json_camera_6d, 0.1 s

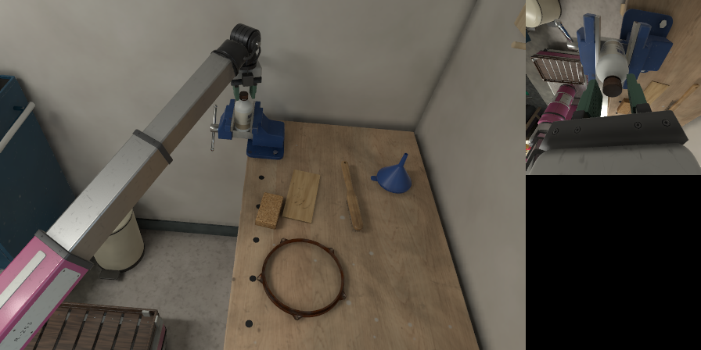R -59 -260 1215, -5 68 73, 97 -15 21, 41. Camera 1822, 6 -66 -75
{"arm": {"position": [-0.059, -0.260, 1.215], "rotation": [-0.253, -0.716, 0.651, 0.966, -0.151, 0.209], "gripper": 0.041}}

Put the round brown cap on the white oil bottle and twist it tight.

{"arm": {"position": [-0.058, -0.260, 1.216], "rotation": [-0.240, -0.719, 0.652, 0.969, -0.143, 0.199], "gripper": 0.060}}
